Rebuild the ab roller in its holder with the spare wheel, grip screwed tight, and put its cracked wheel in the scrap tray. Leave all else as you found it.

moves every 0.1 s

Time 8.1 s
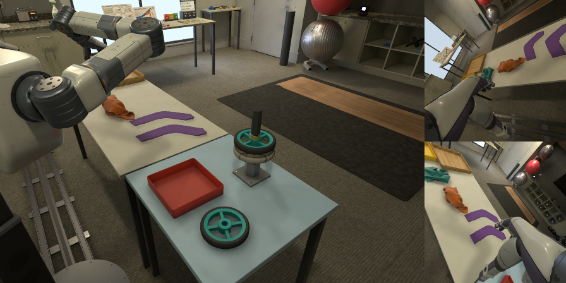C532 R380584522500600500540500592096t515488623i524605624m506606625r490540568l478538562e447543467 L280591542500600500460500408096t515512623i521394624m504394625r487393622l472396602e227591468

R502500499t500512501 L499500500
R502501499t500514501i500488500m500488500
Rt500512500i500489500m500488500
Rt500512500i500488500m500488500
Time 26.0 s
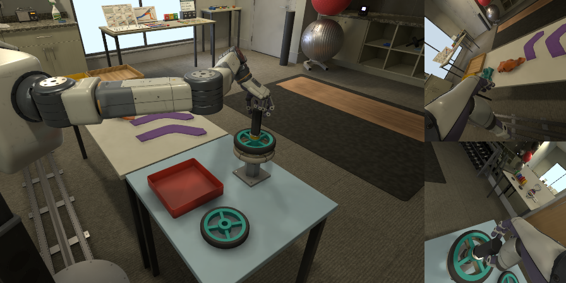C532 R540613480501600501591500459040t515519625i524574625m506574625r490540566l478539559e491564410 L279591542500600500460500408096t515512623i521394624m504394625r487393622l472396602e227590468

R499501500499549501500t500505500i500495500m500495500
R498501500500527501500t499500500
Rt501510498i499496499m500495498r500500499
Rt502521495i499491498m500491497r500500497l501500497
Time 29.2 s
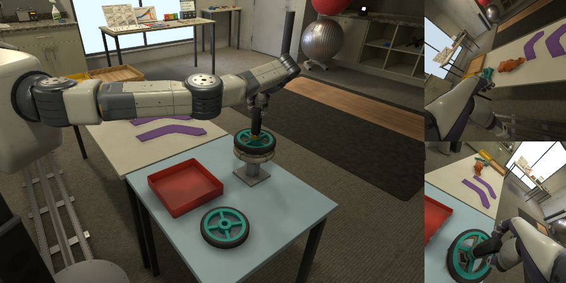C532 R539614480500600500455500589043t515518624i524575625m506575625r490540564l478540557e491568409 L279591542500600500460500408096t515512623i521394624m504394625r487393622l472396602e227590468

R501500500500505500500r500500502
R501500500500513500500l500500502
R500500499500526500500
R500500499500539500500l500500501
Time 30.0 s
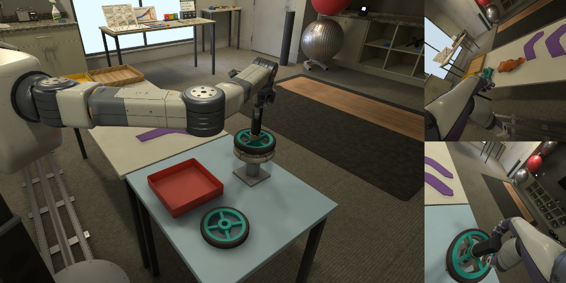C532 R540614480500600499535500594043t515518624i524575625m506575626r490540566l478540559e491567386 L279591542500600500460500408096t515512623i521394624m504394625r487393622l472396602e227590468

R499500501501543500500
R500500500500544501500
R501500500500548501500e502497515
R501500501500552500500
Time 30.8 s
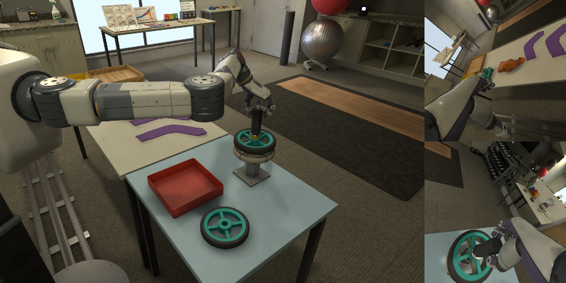C532 R540614480500600501598500482043t515518624i524575625m506575626r490540566l478540559e492565403 L279591542500600500460500408096t515512623i521394624m504394625r487393622l472396602e227590468

R500501500499556501500
R499501500499551501500i500495500m500494499
R498501500499532501500t500505500i500494500m500496500e490499535
Rt500505499i499496499m500497499
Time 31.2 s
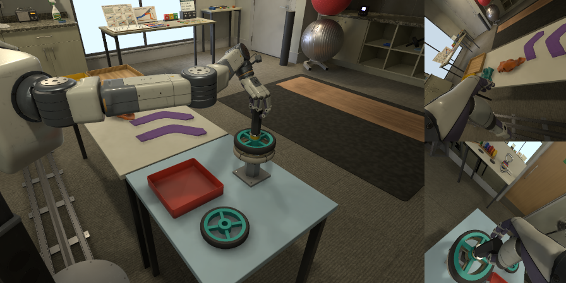C532 R540614480500600501566500425032t515522625i524570626m507569625r490540566l478540559e487566423 L279591542500600500460500408096t515512623i521394624m504394625r487393622l472396602e227590468

Rt501516496i499493498m499492497r500500498l501500499
R500500499500494500500t502526492i498489497m499487495r500500497l501500497
R500500500500474500500i499489497
R500500500500454500500i499488497m500487496r500500497l500500498
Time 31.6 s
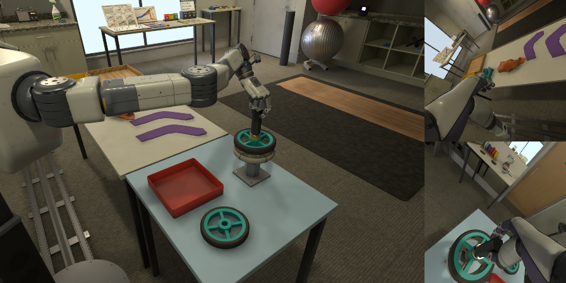C532 R540614480500600500575500434027t516525624i523568625m506568625r490540564l479540557e488565419 L279591542500600500460500408096t515512623i521394624m504394625r487393622l472396602e227590468

R500499499500444500500t501522493i499489497m500488496r500500497l500500498
R500500498500441500500t500521494m500489496l500501498e508498442
R500500499500441500500t500519495i499491498m500490497r500500497l501501498 Le501503501
R500500499500442500500t499517495i499492498m500491497l500501498
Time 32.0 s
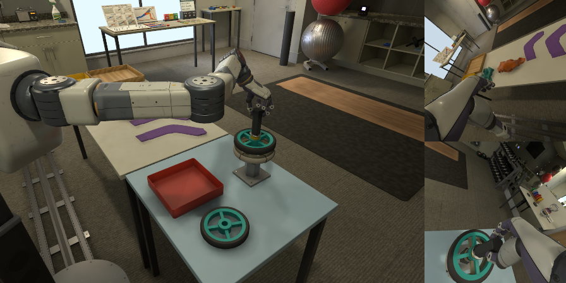C532 R539614480500600499600500509027t516525624i524567625m506567625r490540560l479540554e492565397 L279591542500600500460500408096t515512623i521394624m504394625r487393622l472396602e227591468

R500500500501446500500t499515496i499493498m500492497r500501497l500501498
R500500500501449500500t498513497i499494499m499493498l500500498
R501500499501452500500r500501498l500501498e499499482
R501500499501455500500r500501498
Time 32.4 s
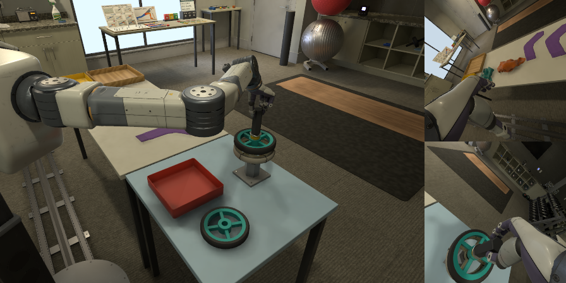C532 R539614480500600499574500567028t516525624i524568625m506568625r490541558l479541552e491566385 L279591542500600500460500408096t515512623i521394624m504394625r487393622l472396602e228591468

R502500499501456500500t498513497
R502500500500456500500t498512497r499501499
R502500500500457500500i500495499m500494498r499501499
R501500500501457501500t497511498
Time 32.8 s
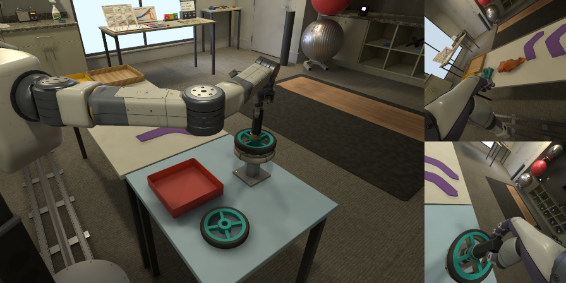C532 R539614480501600499513501599028t516524624i524568625m506567625r490542556l478542551e492567389 L279591542500600500460500408096t515512623i521394624m504394625r487393622l472396602e228591468

R501500500500458501500
R501500500500459500500e499499551
R501500501500467500500t498506499i500497500m500497499
R501500501500482500500t500501500i500499500m500499500
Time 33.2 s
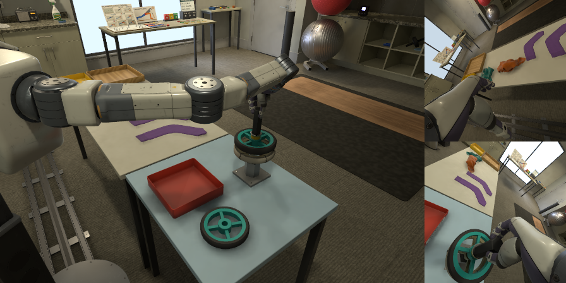C532 R539614480500600500464500593028t516524625i524568625m506568625r490543556l478542551e491568407 L279591542500600500460500408096t515512623i521394624m504394625r487393622l472396602e227591468

R500501500500494501500t500498500i500502500m500502500
Rt500496500i500504500m500504500
R501501499500507500500t499493500i500508500m500508500r500499502l500499501
R501500500500522500500t499495500r500499504l500498504
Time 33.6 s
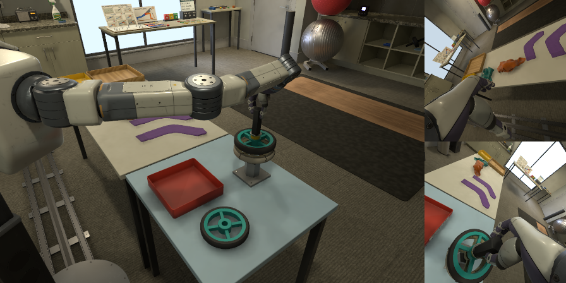C532 R540614480500600500456500590035t516521625i524571626m506571626r490543556l478542551e491568408 L279591542500600500460500408096t515512623i521394624m504394625r487393622l472396602e227591468

R500500500500534500500t499498500i499503500m500504500l501497504
R499499499501540500500r500499506l501499505
R498499500501542500500
R499500500501543500500r500499505l500500503
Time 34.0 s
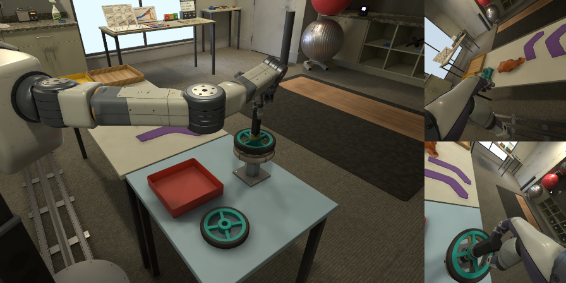C532 R540614479500600500510500600043t515518625i523575626m506576626r490541563l479540557e492567390 L279591542500600500460500408096t515512623i521394624m504394625r487393622l472396602e228591468

R499500502500542500500r500500502
R500500501500542501500m500499500r500500502l500500502e500494490
R500499501501542501500
R500500500501545500500l501500501
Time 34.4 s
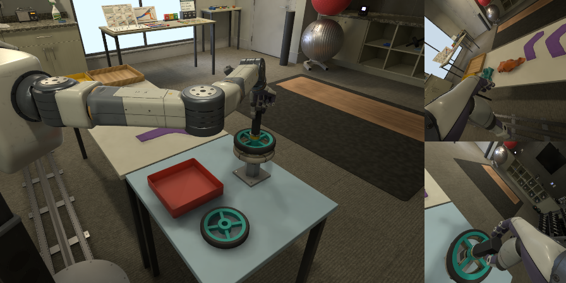C532 R539614480500600500564500577043t515518625i523575626m506576626r490540566l478540559e491565385 L279591542500600500460500408096t515512623i521394624m504394625r487393622l472396602e228591468

R500501500500548500500
R501500501499552500500e503497527
R501500501499556500500
R501500501500558500500
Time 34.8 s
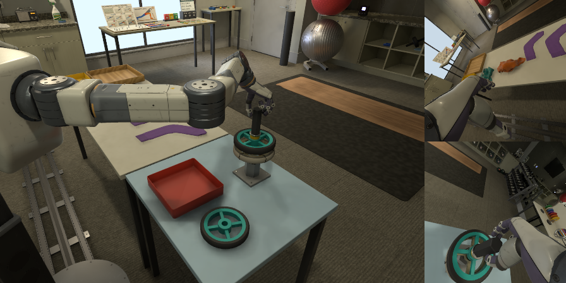C532 R540614480500600500599500516043t515518625i523575626m506575626r490540566l479539559e492565395 L279591542500600500460500408096t515512623i521394624m504394625r487393622l472396602e228591468

R500501500500559500500t500503500i500498500m500498500e496498555 Le499500500
R500500500499559500500t500506500i500494500m500494500
R500499500499559501500t500507500i500494500
R498500501499544501500t500501500i500494500m500494500
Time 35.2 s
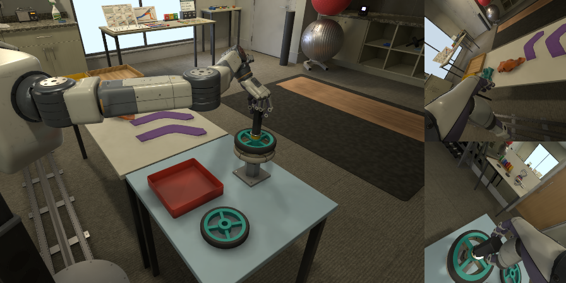C532 R540614480501600501578500438034t515521625i523571626m506570626r490540566l479539559e489565417 L279591542500600500460500408096t515512623i521394624m504394625r487393622l472396602e227591468

R498501500499522501500t501506498i500498499m500498499
Rt501516496i499494498m500495498r500500498l500500498
R500500498500500501500t501517495i499494498m500494497r500500497
R500500500500485500500t501513497l501500497
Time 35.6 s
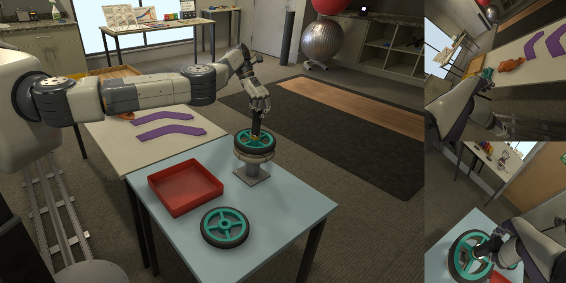C532 R539614480500600500565500424027t515526624i523568625m506569625r490540564l479539558e487565424 L279591542500600500460500408096t515512623i521394624m504394625r487393622l472396602e227591468

R500500500500463500500t501515496i499493498m500492497r500500497e511495460 Le500500500
R500499499500447500500r500500497l501501498
R500499498500442500500t500518495i499492498m500491497l500500498
R500499499500441500500t500520494i499491498m500490497r500500497l500500498
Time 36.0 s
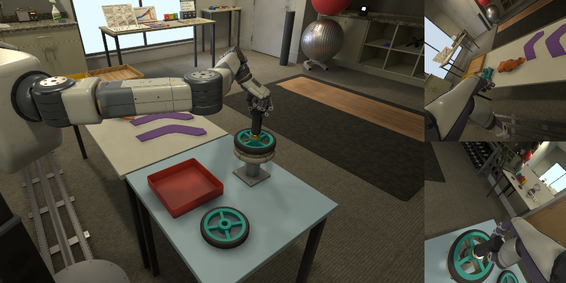C532 R539614480500600500595500468027t516526624i523567625m506568625r490540561l479540555e491564405 L279591542500600500460500408096t515512623i521394624m504394625r487393622l472396602e227591468

R500500500500442500500t500522493i499490497m500489496l500500498
R500499500501443500500t500523493i499488497m500488496r500501497l500501498
R500499500501447500500t500522493i499489497l500501498
R501499499501451500500t500520494i499490498m500489496r500501498l500501498e499499477
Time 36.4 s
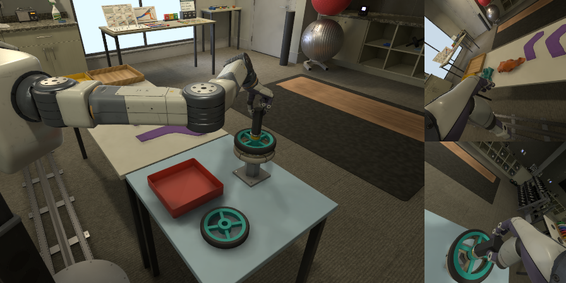C532 R539614480500600499584501554026t516527624i524566625m506568625r490541558l478541553e492566388 L279591542500600500460500408096t515512623i521394624m504394625r487393622l472396602e227591468

R501500500501454500500t500519495i499492498m500490497r500501498
R501500500501456500500t499517495i499493498m500491497l500501499
R501500500501456500500t499515496m499492497r500501499
R501500500501456500500t499514497i499494499r500502499
